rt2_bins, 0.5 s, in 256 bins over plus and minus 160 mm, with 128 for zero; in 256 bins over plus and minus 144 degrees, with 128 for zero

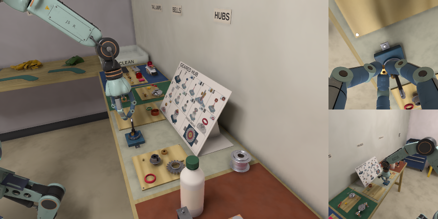R 538 115 87, 12 -10 -99, 86 -49 16, 6, tips 0 -10 146, 10 6 146, -10 6 146. Base. Camera 721 -580 490, -4 87 -48, 100 2 -6

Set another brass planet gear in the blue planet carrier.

0 137 108 124 128 127 122 255 128 128 128 128 128 128 128 128 128 128 128 128
